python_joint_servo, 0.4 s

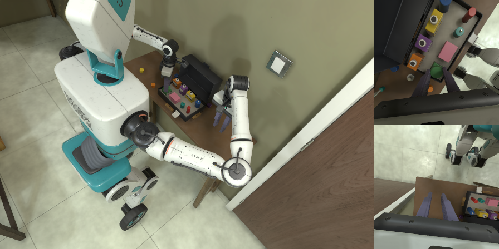R joints 111 71 -87 116 -74 108 -131, 368 -334 197, 0 0 -100, 4 100 0, 30. L joints 88 26 -87 101 89 -93 -160, 433 71 65, 0 0 -100, -83 -56 0, 39. Torso joints 292. Base. Camera -204 -559 980, 48 33 -81, 71 -69 14
right.servo_j([1.934, 1.245, -1.512, 2.017, -1.283, 1.878, -2.279])
right.gripper.move(0.030)
left.servo_j([1.540, 0.447, -1.510, 1.767, 1.552, -1.618, -2.798])
left.gripper.move(0.039)
torso.move(0.292)
base.move(0.000, 0.000, 0.000)

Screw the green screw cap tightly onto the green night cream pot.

left.servo_j([1.538, 0.447, -1.512, 1.767, 1.550, -1.616, -2.797])
left.gripper.move(0.054)
